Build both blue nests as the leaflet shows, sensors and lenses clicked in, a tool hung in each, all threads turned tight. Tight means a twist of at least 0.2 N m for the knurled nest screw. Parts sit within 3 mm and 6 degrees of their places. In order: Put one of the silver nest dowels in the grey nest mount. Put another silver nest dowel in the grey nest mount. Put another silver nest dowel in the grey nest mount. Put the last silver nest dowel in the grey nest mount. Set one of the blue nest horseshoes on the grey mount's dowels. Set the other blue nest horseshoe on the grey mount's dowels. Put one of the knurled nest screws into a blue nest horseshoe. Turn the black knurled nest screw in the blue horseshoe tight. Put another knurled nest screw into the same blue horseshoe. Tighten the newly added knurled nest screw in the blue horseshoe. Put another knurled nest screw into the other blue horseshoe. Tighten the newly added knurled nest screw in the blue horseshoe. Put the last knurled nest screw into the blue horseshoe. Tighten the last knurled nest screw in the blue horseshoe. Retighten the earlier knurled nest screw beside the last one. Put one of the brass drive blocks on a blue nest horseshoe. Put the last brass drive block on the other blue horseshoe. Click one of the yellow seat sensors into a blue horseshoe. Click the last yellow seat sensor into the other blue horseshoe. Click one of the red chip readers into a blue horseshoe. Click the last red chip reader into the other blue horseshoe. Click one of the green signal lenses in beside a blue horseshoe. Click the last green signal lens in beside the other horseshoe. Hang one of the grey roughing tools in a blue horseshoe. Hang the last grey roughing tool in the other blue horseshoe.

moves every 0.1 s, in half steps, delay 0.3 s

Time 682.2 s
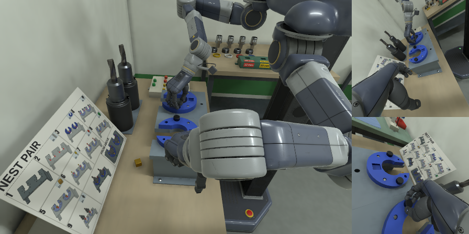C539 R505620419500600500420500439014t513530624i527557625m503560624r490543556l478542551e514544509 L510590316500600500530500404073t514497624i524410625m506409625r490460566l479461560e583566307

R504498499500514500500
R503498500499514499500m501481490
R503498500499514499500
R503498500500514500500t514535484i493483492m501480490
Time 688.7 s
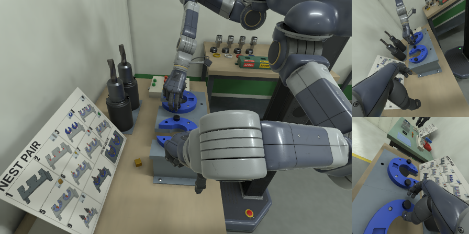C539 R504620419500600500462500408045t515517625i524576625m506576625r490540566l478539559e516530511 L511590316500600500530500404073t514497624i524410625m506409625r490460566l479461560e583566307

hold
R504498504t500505500i500495500m500495500
R504500507
Rt500505500i500495500m500495500
Rt500505500i500495500m500495500
Rt500504500i500495500m500495500
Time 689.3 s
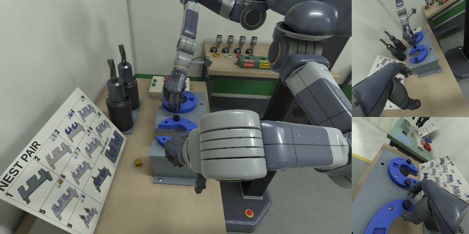C539 R505620419500600500461500408040t515519625i524574625m506574626r490540566l478539559e517530512 L510590316500600500530500404073t514497624i524410625m506409625r490460566l479461560e583566307

Rt500505500i500495500m500495500
Rt500505500i500495500m500495500
Rt500505500i500495500m500495500
R503498503500504500500t500500499i500495500m500495500
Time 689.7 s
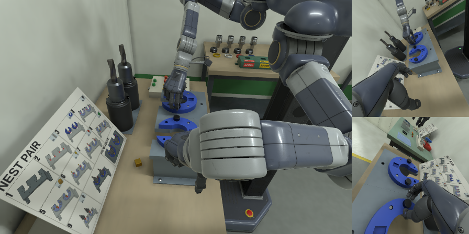C539 R505620419500600500461500408028t515525625i524568625m506568626r490540566l478539559e517530512 L510590316500600500530500404073t514497624i524410625m506409625r490460566l479461560e583566307

R503498503500510500500m500495500
R501500501500516500500t500508498i499496499m500497498e497512500
R503500503500518500500t502524493i498490496m500491495r500501498l500500498
R503500503500520500500t504537486i497484494m499485492r500500497l501500497
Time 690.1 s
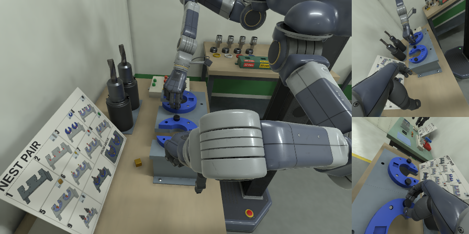C539 R505620419500600500459500409022t515527625i524563626m506563626r490540566l478539559e517531512 L511590316500600500530500404073t514497624i524410625m506409625r490460566l479461560e583566307

R501498501500522500500t506539483i497481493m499482491
R500498500499518501500i497481493m499481491r500500497l501501497
R500498500499512501500i497480492r500500497
Ri497481492l500500498
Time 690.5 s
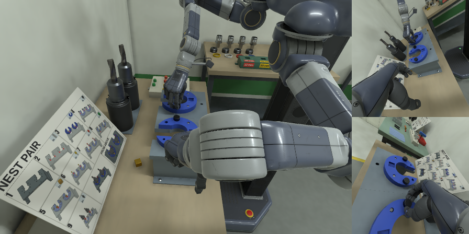C539 R505620419500600500446500416017t513530624i524562625m505562625r490540564l479539557e516535513 L511590316500600500530500404073t514497624i524410625m506409625r490460566l479461560e583566307

Rm501483491r500500497l500500498
hold
Rt508537482r500501497l500501498
R503498500500500500500
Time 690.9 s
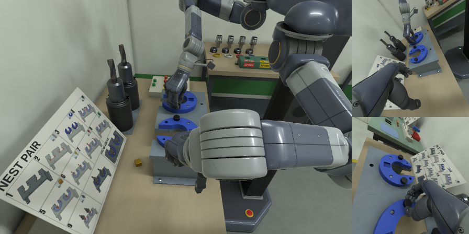C539 R505620419500600500440500420016t513530624i526561625m504560625r490540561l479540554e516537513 L511590316500600500530500404073t514497624i524410625m506409625r490460566l479461560e583566307

R504498499500502500500
R504498499500504500500r499501499l500501499
R504498499500508500500
R503498497500512500500e496504493
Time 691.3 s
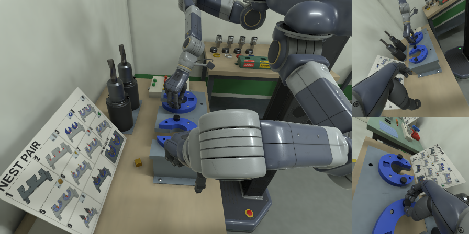C539 R505620420500600500439500420016t514530624i527561625m506561625r491541558l479541552e516537513 L510590316500600500530500404073t514497624i524410625m506409625r490460566l479461560e583566307

R501498499499512499500t509537482i494480491r500501499
R501498499499512499500
R501498499500514500500
R501498499500514500500
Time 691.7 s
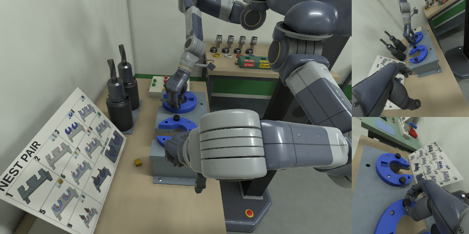C539 R505620420500600500434500425016t513530624i527561625m506561625r490542557l478542552e515539512 L511590316500600500530500404073t514497624i524410625m506409625r490460566l479461560e583566307

R501498499500512500500
R501498499500512500500t513537482m498482491r500501499
R503498500500514500500
R500498500499514501500
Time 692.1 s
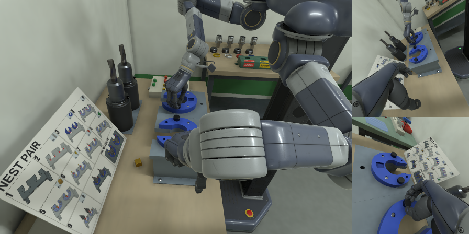C539 R505620420500600500427500432015t511531624i527560625m507562625r490542556l478542551e515541511 L511590316500600500530500404073t514497624i524410625m506409625r490460566l479461560e583566307

R501498499499514501500t515537482i493480491
R501498499500514500500e494498486
R499498499500514500500
R499498499500514500500t517537482i492479490
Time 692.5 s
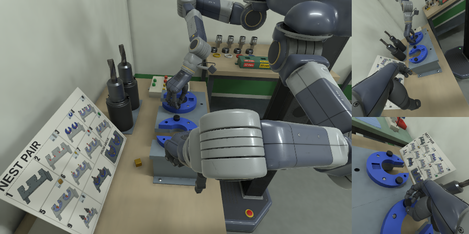C539 R505620420500600500420500439013t510532623i528559625m503559624r490543556l478542551e514543510 L511590316500600500530500404073t514497624i524410625m506409625r490460566l479461560e583566307

R501496499500514500500
R501496499500514500500t518537481i490479489
R501498496500514500500t518536481i488478488m502487493
R501498496499514501500
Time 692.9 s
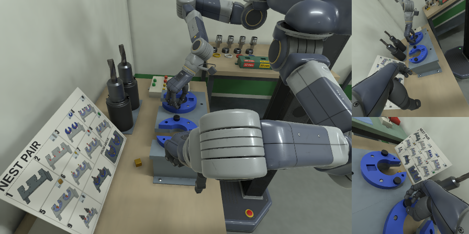C539 R505620420500600500415500447012t510532623i529558624m503559624r490543556l478542551e513543508 L511590316500600500530500404073t514497624i524410625m506409625r490460566l479461560e583566308

R501496496499514501500
R503498494500514500500t519537481i493475488m502488494
R503498494499514499500
R506498494499512499500i496476489m501491495
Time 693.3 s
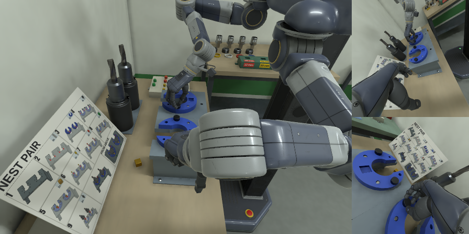C539 R505620420499600500410499457013t510532623i526562625m504557623r490543556l478542551e512545505 L511590316500600500530500404073t514497624i524410625m506409625r490460566l479461560e583566308

R507498490500510500500
R507498490500508500500e494500486
Rt506535483i503481493m499493496e497496489
Rm500496498
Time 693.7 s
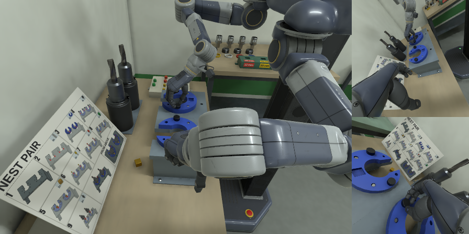C539 R504620421499600501406500466012t513532624i519562625m506554622r490543556l478542551e512547503 L510589317500600500530500404073t514497624i524410625m506409625r490460566l479461560e583566308

hold
Rt508534484i500477492m500496500
Rt509529486i499480492
R517500483497496497500t507515494i499490496m500499500r500499502l500499501
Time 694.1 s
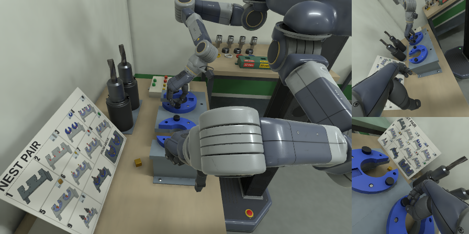C539 R504620422499600501405499470002t510538621i521561625m505548619r490543556l478542551e512546502 L510589317500600500530500404073t514497624i524410625m506409625r490460566l479461560e583566307

Rt506492502i500507500m500513502r500498506l501498503
R520504488t505475504i501515501m501523503l501498507
Rt505470505i501518501m500521503r500499508
Rt507467505i501515501
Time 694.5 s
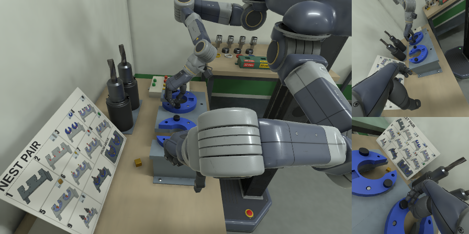C539 R503619421499600501405499470000t509544620i523556624m506553622r490543556l478541551e511546502 L510590316500600500530500404073t514497624i524410625m506409625r490460566l479461560e583566307

Rt511471503i500507500r500499503l500500502
Rt505491500r500500501
Rt501503500l500500501
Rt499508500
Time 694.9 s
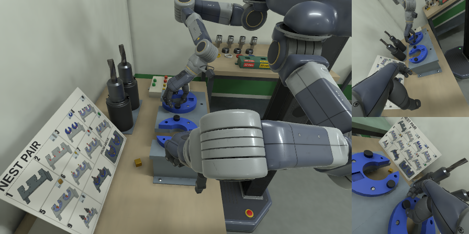C539 R505620419500600500405500469045t513516624i524576625m506576625r490541565l479539558e511546501 L511590316500600500530500405073t514497624i524410625m506409625r490460566l479461560e583566307

hold
hold
hold
hold
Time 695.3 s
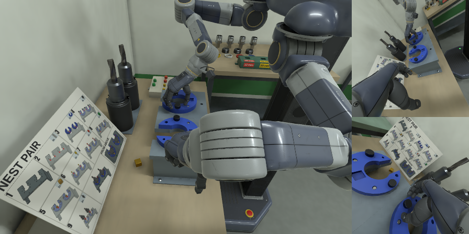C539 R505620419500600500405500469047t515515624i523576625m506576625r490540566l479539559e512546501 L510590316500600500530500404073t514497624i524410625m506409625r490460566l479461560e583566307

hold
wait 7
R501498501500492500500
R501498501500480500500
R503500503500466500500
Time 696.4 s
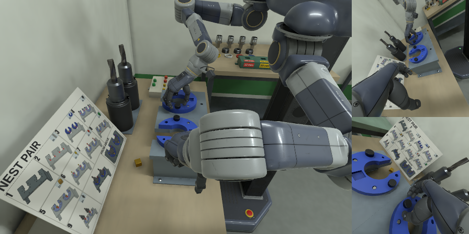C539 R505620419500600500405500469045t515517624i523576625m506576625r490540566l479539559e511546501 L510590316500600500530500404073t514497624i524410625m506409625r490460566l479461560e583566307

R503500503500450500500e513478541
R501498504500438500500e516462544
R501498504500432500500
R503500503499436499500e515450522
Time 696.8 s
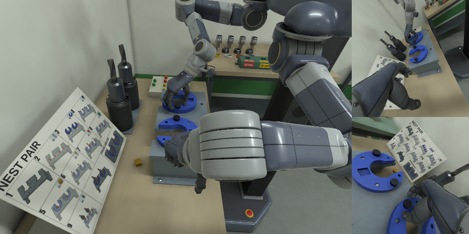C539 R505620419500600500413500450045t515517624i523576625m506576625r490540566l479539559e513544508 L510590316500600500530500404073t514497624i524410625m506409625r490460566l479461560e583566307

R501500501497444500500
R499496501497460500500
R500496503500476500500e503466489
R501500501500488500500
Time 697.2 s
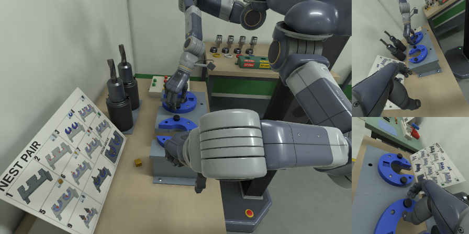C539 R505620420500600501443501418045t515517624i523576625m506576625r490540566l479539559e516536513 L511590316500600500530500404073t514497624i524410625m506409625r490460566l479461560e583566307

hold
R503500503
hold
hold
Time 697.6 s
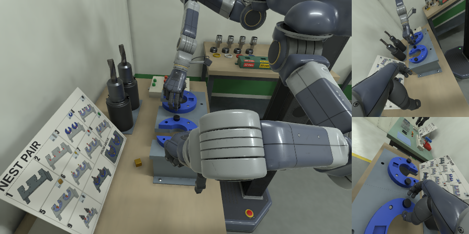C539 R505620419500600500462500408045t515517624i523576625m506576625r490540566l479539559e517529511 L511590316500600500530500404073t514497624i524410625m506409625r490460566l479461560e583566307

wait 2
Rt500504500i500496500m500496500
R504500501
Rt500504500i500496500m500496500
Rt500504500i500496500m500496500
Ri500496500m500496500
